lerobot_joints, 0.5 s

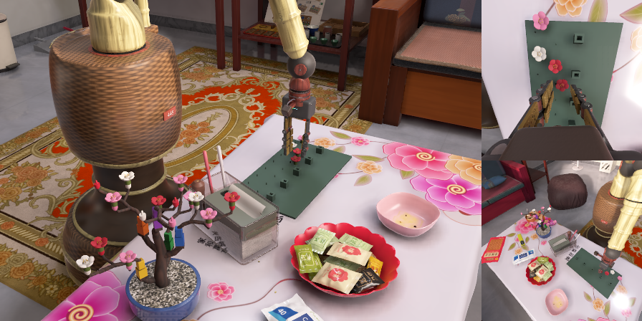R joints -20 40 42 79 1 19 -71, 545 184 64, -1 0 -100, 100 0 -1, 39. Torso joints 68. Base. Camera 1082 -1112 855, -42 75 -51, 87 49 -1
{"j1.pos": -19.5, "j2.pos": 40.2, "j3.pos": 42.2, "j4.pos": 78.5, "j5.pos": 0.5, "j6.pos": 19.4, "j7.pos": -70.9, "grip.pos": 29, "t1.pos": 67.7, "forward.pos": 0.0, "left.pos": 0.0, "turn_left.pos": 0.0}

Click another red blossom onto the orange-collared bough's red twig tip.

{"j1.pos": -19.5, "j2.pos": 43.5, "j3.pos": 42.3, "j4.pos": 76.2, "j5.pos": 0.5, "j6.pos": 18.3, "j7.pos": -71.0, "grip.pos": 29, "t1.pos": 67.7, "forward.pos": -0.1, "left.pos": 0.1, "turn_left.pos": 0.0}
